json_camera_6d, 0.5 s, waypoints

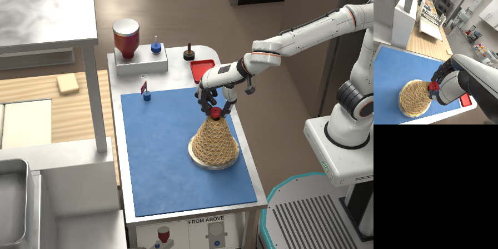R 92 -46 1809, -3 70 71, -95 -25 21, 29, tips 21 38 177, 30 87 179, 6 90 178, -18 82 173, -39 85 155. Base. Camera 2384, 1 -70 -71
{"arm": {"position": [0.092, -0.046, 1.809], "rotation": [-0.321, 0.670, -0.669, -0.947, -0.247, 0.206], "gripper": 0.029, "thumb": [0.021, 0.038, 0.177], "index": [0.030, 0.087, 0.179], "middle": [0.006, 0.090, 0.178], "ring": [-0.018, 0.082, 0.173], "little": [-0.039, 0.085, 0.155]}, "base": [0.000, 0.000, 0.000]}

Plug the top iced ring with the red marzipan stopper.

{"arm": {"position": [0.093, -0.039, 1.814], "rotation": [-0.321, 0.670, -0.669, -0.947, -0.248, 0.206], "gripper": 0.014, "thumb": [0.023, 0.053, 0.174], "index": [0.029, 0.076, 0.175], "middle": [0.006, 0.086, 0.177], "ring": [-0.018, 0.083, 0.173], "little": [-0.039, 0.085, 0.155]}, "base": [0.000, 0.000, 0.000]}
